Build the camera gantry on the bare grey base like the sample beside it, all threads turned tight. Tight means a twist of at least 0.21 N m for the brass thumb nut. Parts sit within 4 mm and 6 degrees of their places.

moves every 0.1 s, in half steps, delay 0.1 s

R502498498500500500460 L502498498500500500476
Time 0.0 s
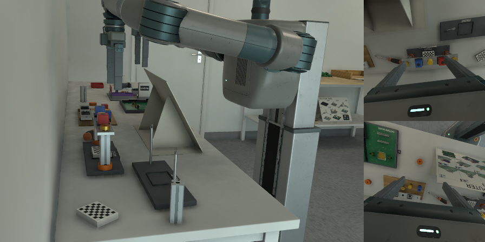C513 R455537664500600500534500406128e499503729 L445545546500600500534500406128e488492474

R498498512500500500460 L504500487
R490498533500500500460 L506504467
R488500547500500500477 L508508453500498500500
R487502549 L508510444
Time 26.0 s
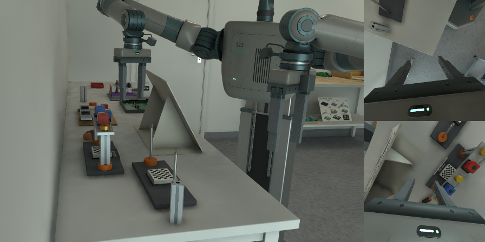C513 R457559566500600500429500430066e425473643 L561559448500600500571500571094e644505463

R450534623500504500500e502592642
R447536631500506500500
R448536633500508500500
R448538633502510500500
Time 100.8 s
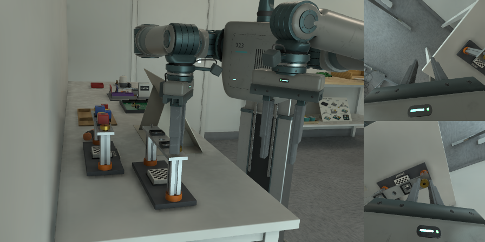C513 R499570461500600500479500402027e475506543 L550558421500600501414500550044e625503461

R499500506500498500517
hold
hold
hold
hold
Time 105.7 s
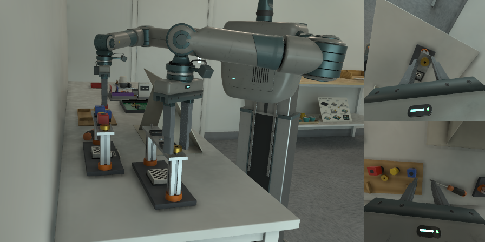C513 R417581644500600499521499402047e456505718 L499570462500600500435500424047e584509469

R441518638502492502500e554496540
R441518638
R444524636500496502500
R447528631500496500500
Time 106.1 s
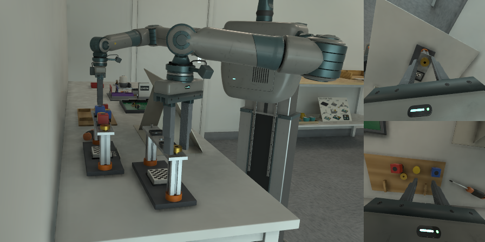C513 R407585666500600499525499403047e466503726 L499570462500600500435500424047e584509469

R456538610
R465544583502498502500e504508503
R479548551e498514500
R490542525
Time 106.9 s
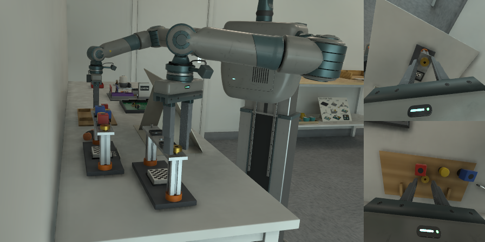C513 R399596685500600500526500403047e469505728 L499570461500600500435500424047e584509469

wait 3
R504498499 L504498499
R505498497
hold
hold
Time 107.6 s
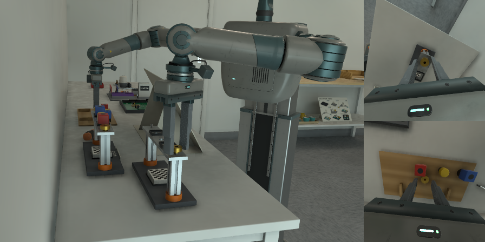C513 R399596684500600500526500403047e469505728 L499570461500600500435500424047e584509469

hold
hold
R508514501
R512528500500500498500
R512536500
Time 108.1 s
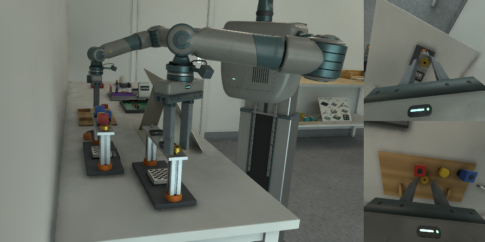C513 R400597684500600500526500403047e469505728 L499570461500600500435500424047e584509469

R508534501
hold
hold
R502502500 L504498501
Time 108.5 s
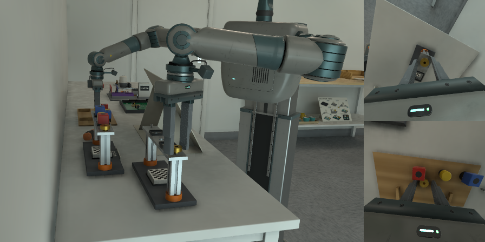C513 R401602684501600500526500403047e468505728 L499570461500600500435500424047e584509469

R502500500500500502460
R502498500500500502460
R502498500500500500460
R502498500500500500490
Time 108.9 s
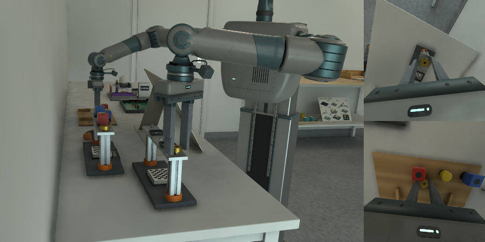C513 R401603684500600500526500403029e468505728 L499570461500600500435500424047e584509469

R502494500500500500490
R502482500500500500490
R505464497
R511438486e509498506
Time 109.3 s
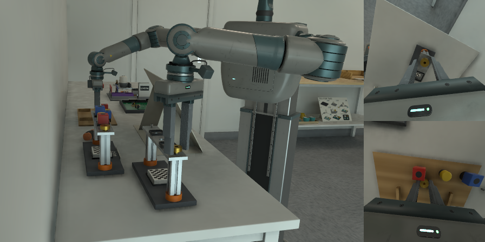C513 R400602684500600500526500403029e468505728 L499570461500600500435500424047e584509469

R520418467
R533412437500496500500
R546420409500494500500
R556438388500490500500e478496486
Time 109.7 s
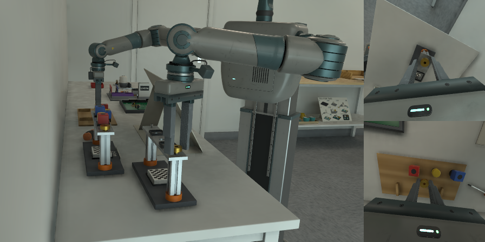C513 R403590678500600500527500404029e470504729 L499570461500600500435500424047e584509469

R562452375500486500500e465504478
R565464369500482498500e453510469
R566470367500480498500
R568472366498480498500
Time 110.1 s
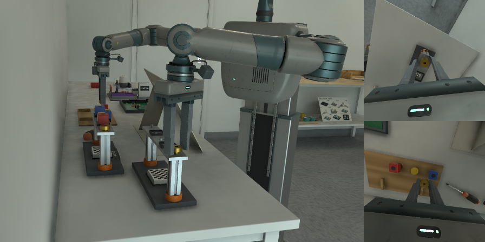C513 R413583659500600501534501406029e466503726 L499570461500600500435500424047e584509469

R568472366498480500500
R568472366498480500500
R568474366498480500500
R568474366500480500500
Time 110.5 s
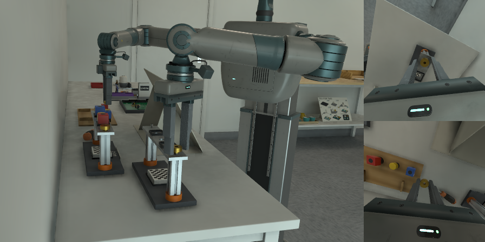C513 R423579638500600500544500410029e456504718 L499570461500600500435500424047e584509469

R568474366500480500500
R568474366500478500500
R570474368498478498500
R570474368498478498500
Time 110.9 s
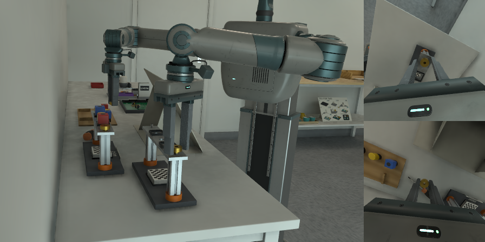C513 R433575616500600501554501416029e442506703 L499570461500600500435500424047e584509469

R568474366498480500500
R568474366500480500500e424510343 Le496502499
R568472366500480500500
R568472366500480500500
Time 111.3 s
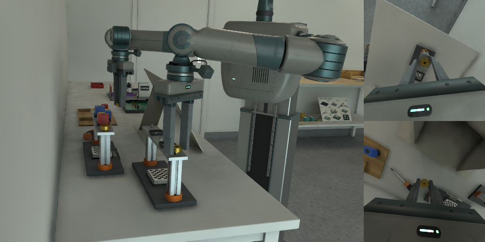C513 R443572595500600500563500422029e428509681 L499570461500600500435500424047e584509469

R568472366498480500500
R568472366498478500500e465494327
R568472366498478500500
R570474366500478500500
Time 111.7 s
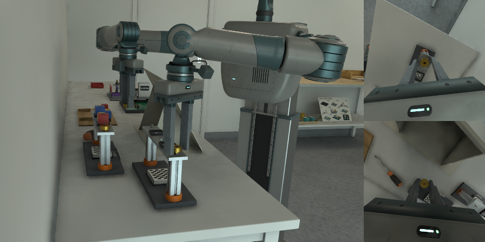C513 R453568574500600500571500430029e420509655 L499570461500600500435500424047e584509469

R568472366500480500500
R568474366498480500500
R568472366498480500500
R570474366498482500500e529486343
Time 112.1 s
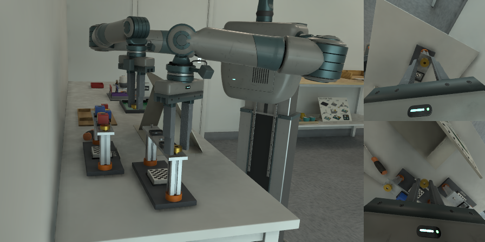C513 R464564553500600501579500439029e420508627 L499570461500600500435500424047e584509469

R570476368498484502500e539480346
R567482370498488502500
R562492377498492502500
R549508403
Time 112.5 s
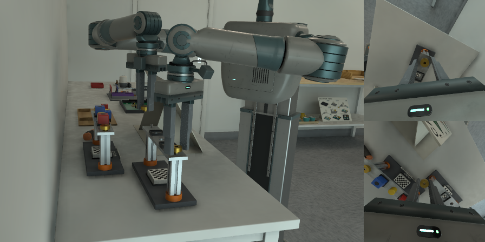C513 R474561532500600501584500445029e425505603 L499570461500600500435500424047e584509469

R536522433
R520526465498498500500 L502498502
R511520484
R505514495
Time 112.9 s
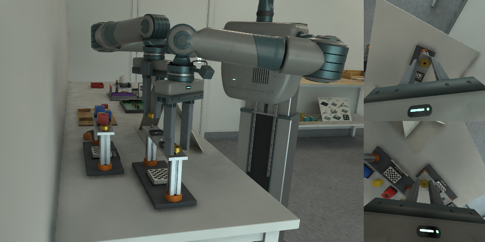C513 R479564521500600500585500447029e430506590 L499570461500600500435500424047e584509468

hold
R502504500
hold
hold
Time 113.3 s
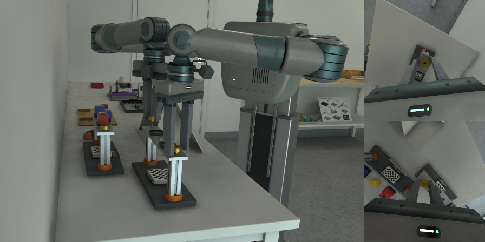C513 R480565520500600500585500447029e431507589 L499570461500600500435500424047e584509468

hold
R502498502
hold
R501498504
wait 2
R502498502
hold
